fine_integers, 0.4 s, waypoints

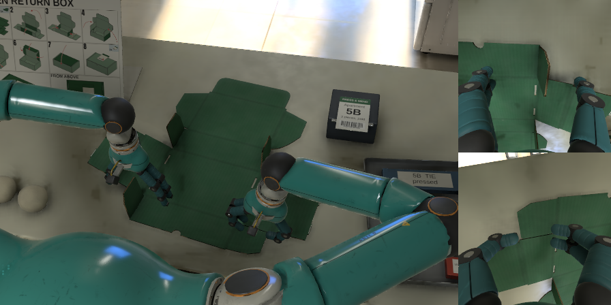R 410 -156 32, 3 24 -97, 13 96 24, 46, tips 0 -32 129, 12 31 131, -12 31 131. L 446 127 64, 0 1 -100, 14 99 1, 126, tips 0 75 145, 12 -74 146, -12 -73 146. Base. Camera -245 -333 1061, 63 21 -75, 25 -97 -6
41014,-15603,3246,2038,30972,3725,4634,0,-3230,12926,1151,3120,13079,-1151,3108,13057,44633,12690,6355,-2128,-31332,-87,12610,0,7526,14548,1151,-7423,14648,-1152,-7347,14641,0,0,0

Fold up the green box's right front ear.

40949,-15653,125,2025,30976,3719,4648,0,-3239,12974,1152,3042,13097,-1152,3044,13076,44559,12698,924,-2108,-31285,-68,12562,0,7515,14554,1151,-7356,14628,-1151,-7384,14627,-4,4,1
